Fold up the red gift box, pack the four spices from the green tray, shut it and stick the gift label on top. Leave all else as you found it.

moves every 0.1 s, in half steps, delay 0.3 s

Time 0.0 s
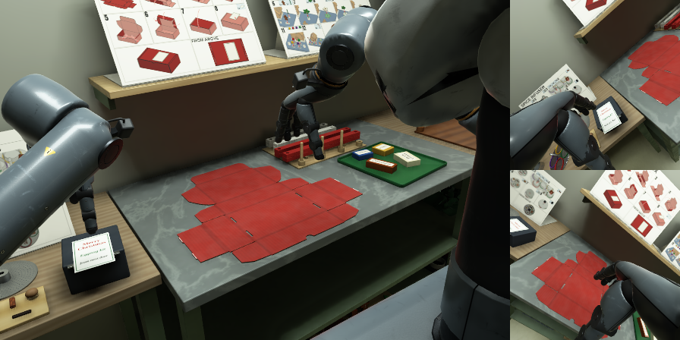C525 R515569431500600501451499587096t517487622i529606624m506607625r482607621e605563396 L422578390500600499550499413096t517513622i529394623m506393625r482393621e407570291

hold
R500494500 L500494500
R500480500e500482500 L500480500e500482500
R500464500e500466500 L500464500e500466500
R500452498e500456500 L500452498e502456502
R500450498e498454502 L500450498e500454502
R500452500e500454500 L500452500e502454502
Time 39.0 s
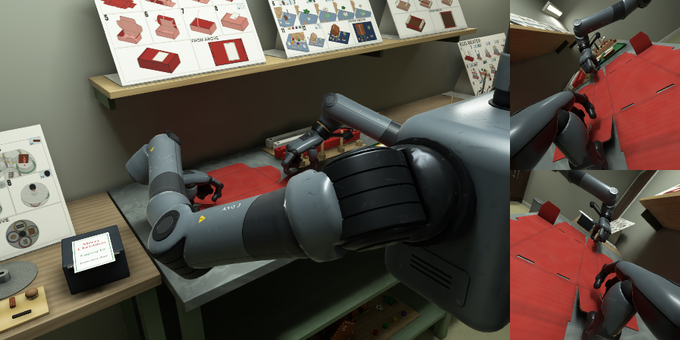C525 R522627520481598494407480471025t517518607i526574609m506544575r487540567e607594465 L457629478513598515434520428024t517482607i526426609m506456575r487460567e466584374

R471494489500526498500t502505500 L520494520498474502500
R465500486498530496500 L526500523498470502500t502496501
R459504484498532496500t501504501 L529506527496468500500t501497502
R455514483498532498500t501503502 L531514531496468498500t501499503
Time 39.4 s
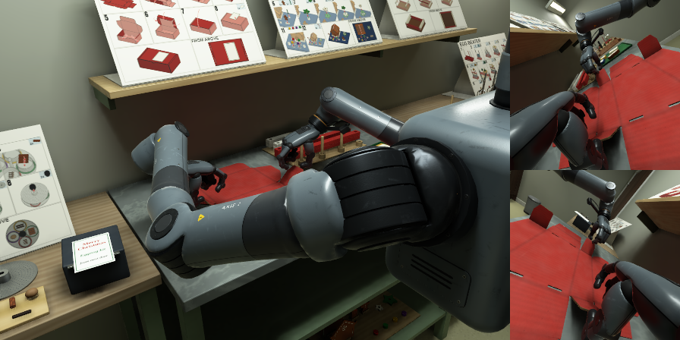C525 R519622519481598497404481479023t518520606i526574609m506544575r487540567e607596464 L460624481511598515441519421022t518480606i526426609m506456575r487460567e465584373

R455522483500532500500t500501503 L531522533498468498500e503512492
R455530485500532500500 L531530535500468498500t500503504
R455534487498532500500t498495504 L529536535500468500500t499506505
R455522487500530500500t498495502 L529528533500468500500t499506503
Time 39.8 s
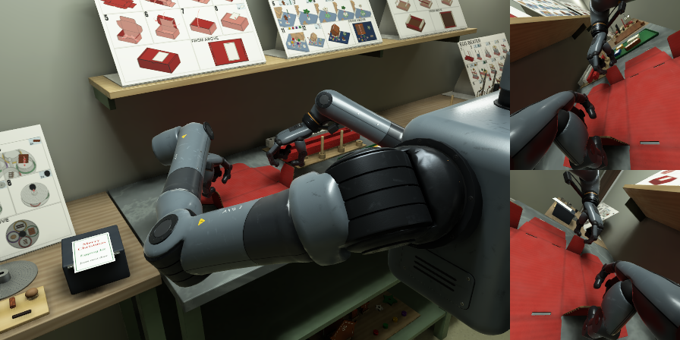C525 R511619515483599501401483502017t520526604i526574609m506544575r487540567e606599461 L466621486507599516461517410017t520475604i526426609m506456575r487460567e465585371

R464516480500530498500t499496501 L534516525498468500500t499504501
R472520479500532496500t499497501 L530522519496470502500t499503501
R473530485499532494500t500498500 L524530521494468501500t499502500
R477534494499530492500 L516536518492468501500
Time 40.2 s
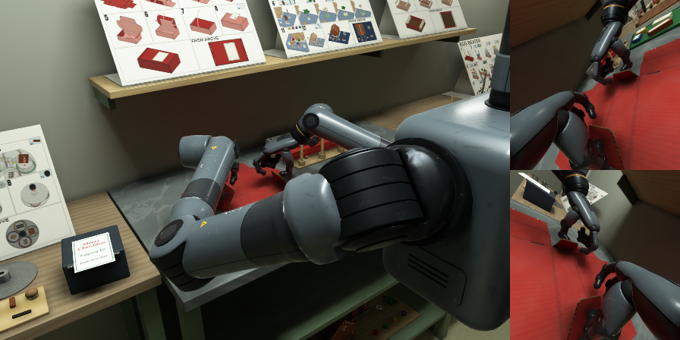C525 R502626513485599503404485525023t517519609i526574609m506544575r487540567e602604456 L472628492503599515483515403024t518482609i526426609m506456575r487460567e468589373

R482534496499528492500 L511538515492470501500t500500499
R490526495499518494500 L507528509494482499500t500499499
R496520496498508496500t500500499e494496499 L506520503496494500500t500499499
Re500496504 Lt501499500
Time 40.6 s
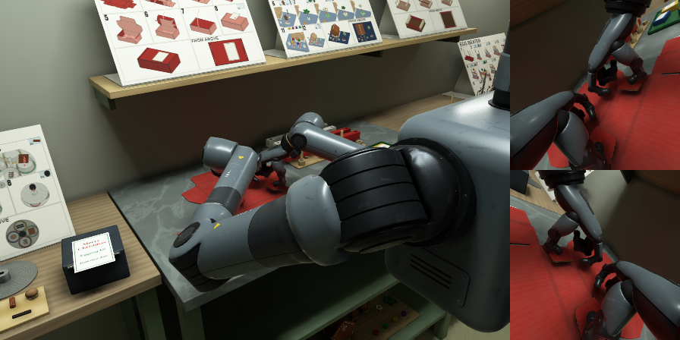C525 R498632511492600504412491546025t517518609i526574609m506544575r487540567e597606451 L476635496500600509505509401026t517483609i526426609m506456575r487460567e473594377

R498508500 L504510502
R500478502501496506500t502499501 L502482502506502501500
R504446500505492513500 L500450496512504501500t503500501
R520430486507480513500t502500501 L499422474514508501500
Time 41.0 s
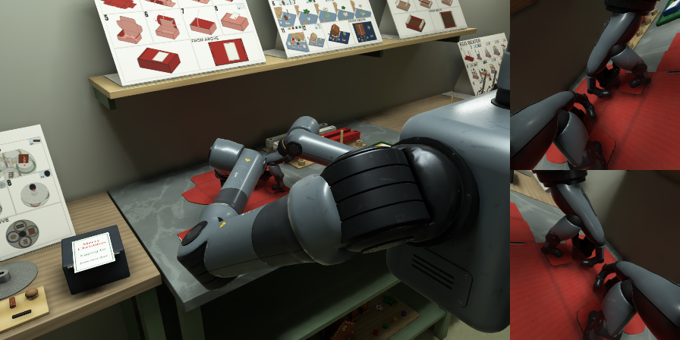C525 R498633510493600504413492549025t516518607i526574609m506544575r487540567e596605452 L477635496499600508508508401024t516482607i526426609m506456575r487460567e474594379

R534434465505468511500t501501500 L505412448512510501500
R543452452501456506500t500501500 L512420421508510501500t499500500
R546470446500450500500 L520436403502510500500t499500500
R539490448499448492500 L535460395496506500500
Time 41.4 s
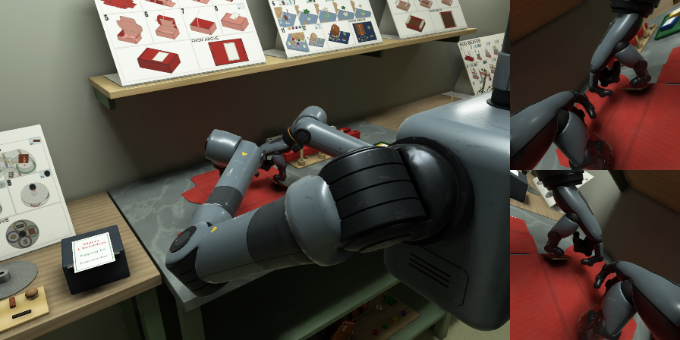C525 R501621507485599506408483536025t518518608i526574609m506544575r487540567e603607453 L477621491499599516503516401024t518482608i526426609m506456575r487460567e469592371

R529506451499448486500 L551482393492500499500e484496422
R525516454500448482500 L559498393490498499500e490498425
R521520454500448482500 L561504396490496499500
R513526451502452482500 L555510409492498499500
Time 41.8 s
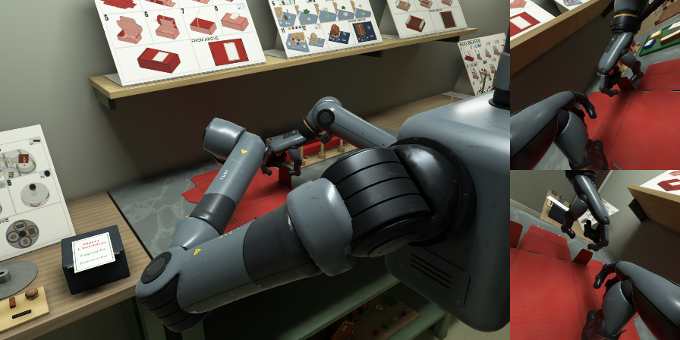C525 R509618496488599502401488500024t518518608i526574609m506544575r487540567e611605456 L484612469500599516500516401024t517481608i526426609m506456575r487460567e464592353

R505532448502458484500 L545514428494500499500
R487538448499474490500 L526512456
R473544453 L510506485
R474548463
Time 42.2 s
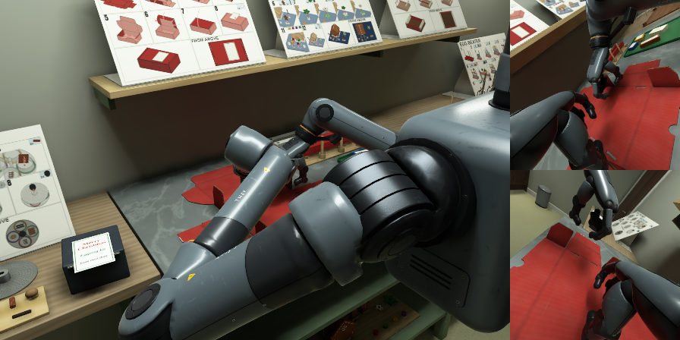C525 R512624485500600501406500465024t517518608i526574609m506544575r487540567e609603459 L495613450500599512502512401024t517481608i526426609m506456575r487460567e464593338

R484546478500500500500
R493540489
R498534496
R500520500
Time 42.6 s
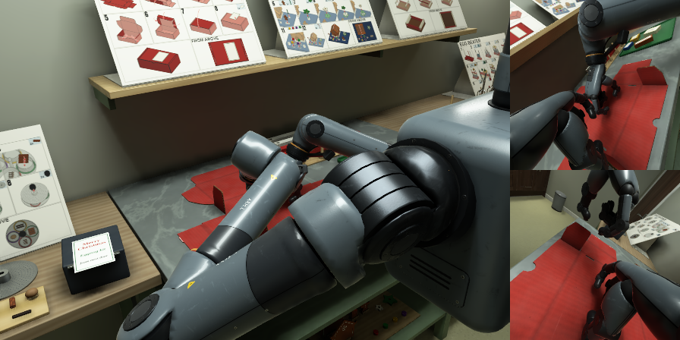C525 R507633477502600500408502462024t518518608i526574609m506544575r487540567e607606455 L496614448500599511501511401024t517481608i526426609m506456575r487460567e464593337

hold
hold
Ri500501502
hold
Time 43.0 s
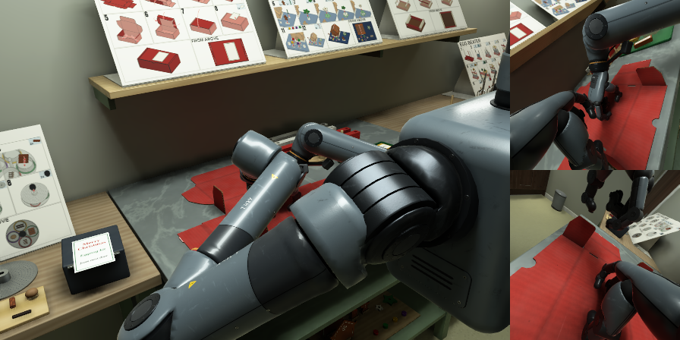C525 R507636477501600501408501462024t517518607i526573608m506544575r487540567e607606455 L497614447500599511501511401024t517481608i526426609m506456575r487460567e464593337

hold
Ri500502503 Lt500500501i500499502
Lt500505507i501492510
Lt499515514i501481515
Rt499500501 Lt500526513i502475512
Lt500525507i502481505
Ri500503503 Li501491501
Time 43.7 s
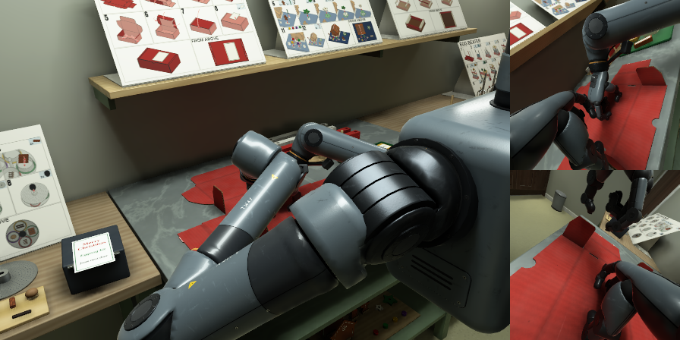C525 R507636477501600500408501462024t518519607i526573608m506544575r487540567e607606455 L497614447500599511501511401034t517487615i527417619m506456575r487460567e464593337

Li500495499
Lt500503499
Ri500504503
hold
Ri500504504 Lt500501500
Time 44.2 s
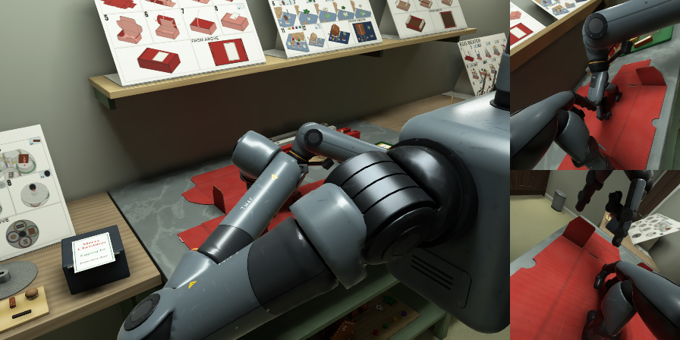C525 R507636477501600500408501462023t517519608i526573608m506544575r487540567e607606455 L497614447500599511501511401069t517512622i529396624m506456575r487460567e464593337

R502518500 L498502502500500496500t500490502i499509502
R502522500i500505504 L494502495502500480500t500487502i499515502
R504528500 L493504491506498462500t500486502
L491504489509498455500t500488502i499511502m500500499r500500499
L491506489511498455500t500499500i500500499m500500501r500501500
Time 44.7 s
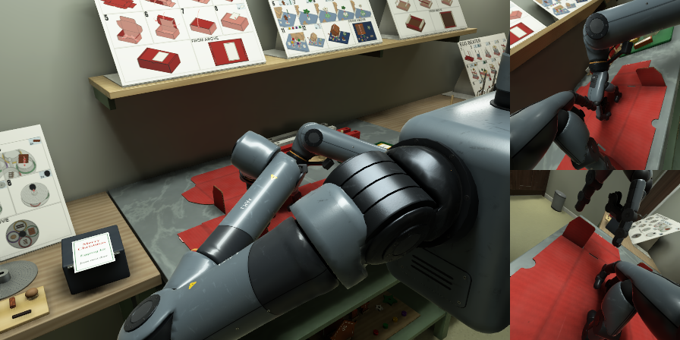C525 R507636477500600500408500462023t517519608i526573609m506544575r487540567e607606454 L497614447506599512502512401059t517505623i528403625m506456575r487460567e465593335

Ri500506504 L491506491508496457500t500499500i500500499m500500501r500501500
L493508491508496457500t500486500i499514499m500500498r500500499
Rt499499501 L493508491509498455500t500501499i500501500m500500499r500499500
Ri500507504 L493508491509498455500t500498500i500505500
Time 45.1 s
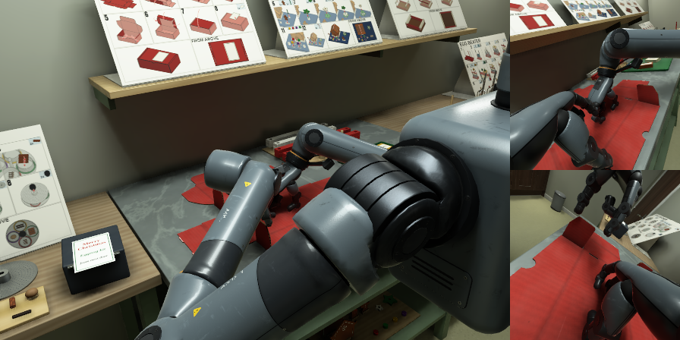C525 R507636477500600500408500462023t517519607i526573609m506544575r487540567e607606454 L497614444541589519510517402047t517497624i527411625m506456575r487460567e468595324

L493508491509498455500t500506499i501493500m500500501r500500501
L493508489509498455500m500500501
L495508489508498457500
Ri501508504 L497518492508498459500
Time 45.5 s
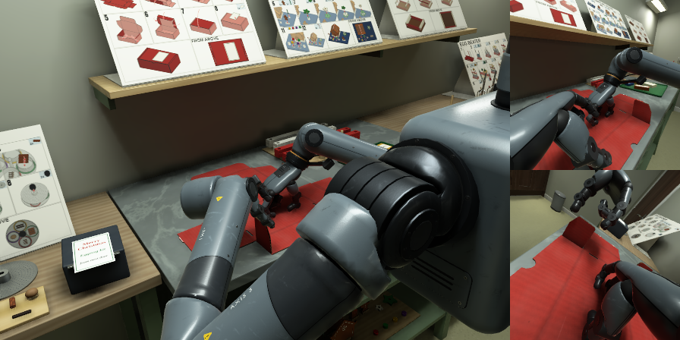C525 R507636477500600500408500462023t517519607i526573608m506544575r487540567e607607454 L497615442565572525517518403042t517494624i527416625m506456574r487460567e473598318

L500552498508498465500
L504574502505500472500
L504552504502500484500
L500518504
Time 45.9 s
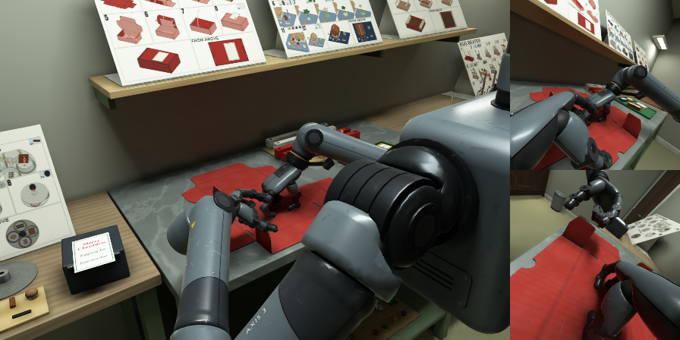C525 R507636477500600500408500462023t517519607i526573608m506544575r487540567e607607454 L498621440584545531525518405045t517496624i527412625m506456575r487460567e482605315

Rt500498502i501509505 L498504502
hold
hold
L498502504
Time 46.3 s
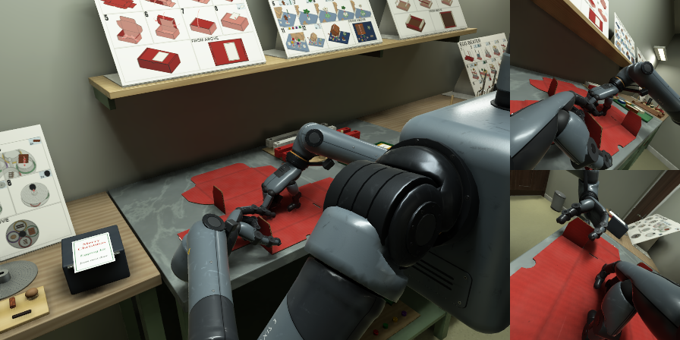C525 R507636477500600500408500462023t517519607i526573608m506544575r487540567e607607454 L499625440586542531526518405045t517496624i527412625m506456575r487460567e485609316

L495504506
Ri501510505
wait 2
L495508508500500502500
R502528500 L491512513
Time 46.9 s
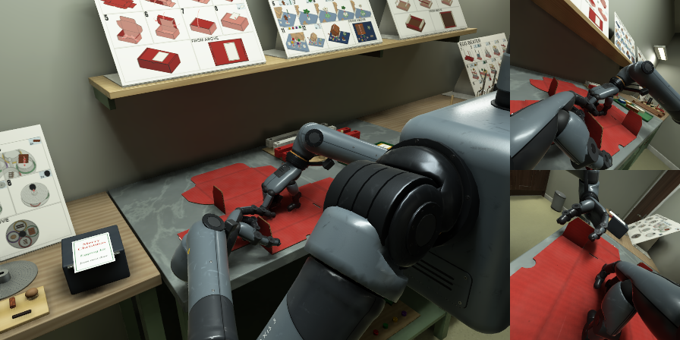C525 R507636477500600500408500462023t517519607i526573608m506544575r487540567e607606454 L498625440586542531525517405045t517496624i527412625m506456575r487460567e485609316

Ri501511505 L488508515500500498500
Rt499497502 L489500513501500494500
L484488517503498488500
L482480522506496481500t500498500
L479478526506496479500
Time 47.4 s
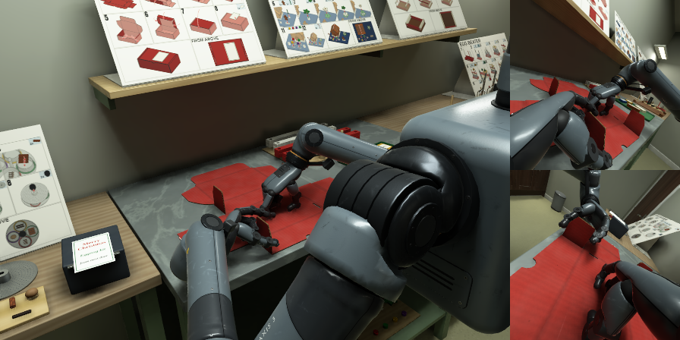C525 R507636477500600500408500462023t517519607i526573608m506544575r487540567e607606454 L497627442586541530525518405046t517497623i527412625m506456575r487460567e485610319

L477480528506496479500t500494501
Rt499496502i501512505 L473484531506494481500t499492501
L473488533506494482500t499490501
L473492533505492486500t498488501
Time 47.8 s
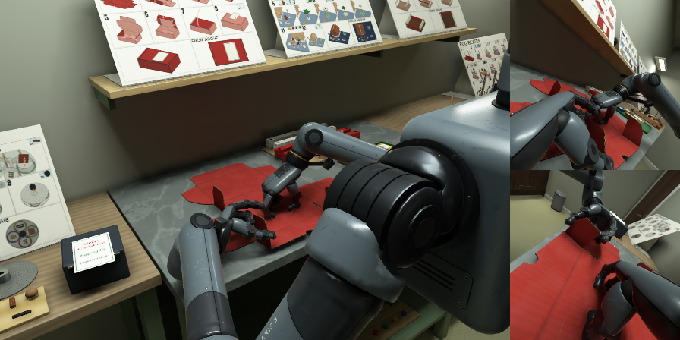C525 R507636477500600500408500462023t517519608i526574609m506544575r487540567e607606455 L494621446590526534531518406051t518502623i527412625m506456575r487460567e487613324

L470496535503490492500t497487501
L470502535503490494500t496487501
L470506535503490494500t495488500
Rt499495502 L471512533503490494500t494490500
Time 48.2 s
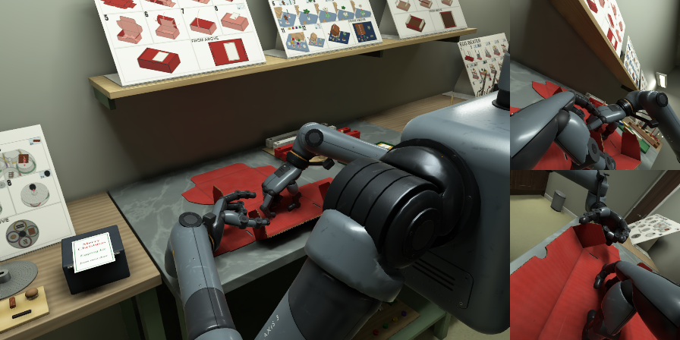C525 R507636477500600500408500462023t517519608i526574609m506544575r487540567e607606455 L490618452590517539537517408050t520500623i527412625m506456575r487460567e487615329

L473516533502490496500t493493499
Ri501513505 L475520532502490496500t493496499
L479516530502492498500t493499499e500502524
Rt499495501 L484490522502498500500t493501499e489492513
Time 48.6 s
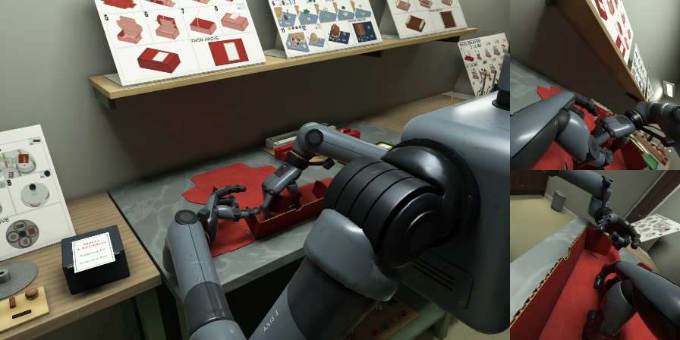C525 R507636477500600500408500462023t517519608i526574609m506544575r487540567e607606455 L485618458588512545543517411040t520490624i527412625m506456575r487460567e488616335

L486464517496500502500t494503500
L475466528478498502500t496504500
L459480544462494502500t499505500
Rt500496501i501507504 L448490555451490503500t503505500
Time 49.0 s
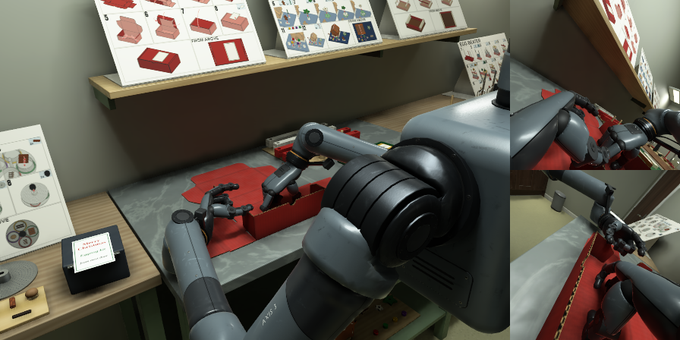C525 R507636477500600500408500462024t517518608i526574609m506544575r487540567e607606454 L481615464587512548546516413038t513489623i527412625m506456575r487460567e485614338

Rt500501500i500499501m500500499r500500499 L446500559447488503500t504504500
Rt501504499i500495499m500500497r500500497 L458504554450480499500t504502500
Rt501506499i500494498 L474504544456474498500
Ri500496500m500500497r500500497 L489502525474480499500
